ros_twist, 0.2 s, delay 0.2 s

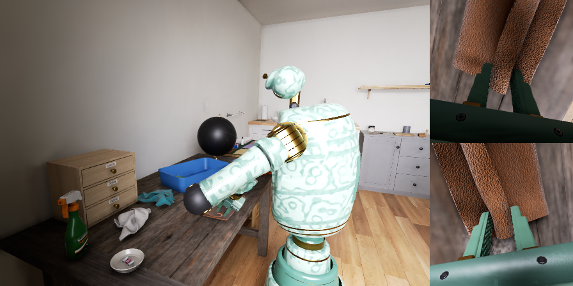R 373 -138 30, 48 21 -85, 87 -2 49, 26. L 361 79 32, 50 -19 -84, -86 -10 -50, 26. Base. Camera -25 981 539, 42 -89 -19, -91 -42 0

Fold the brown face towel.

right_twist: {linear: {x: -0.078, y: 0.000, z: -0.004}, angular: {x: 0.01, y: 0.40, z: 0.02}}
right_gripper: {position: 0.026}
left_twist: {linear: {x: -0.069, y: 0.000, z: -0.004}, angular: {x: 0.00, y: 0.38, z: -0.04}}
left_gripper: {position: 0.026}
cmd_vel: {linear: {x: 0.000, y: 0.000}, angular: {z: 0.00}}
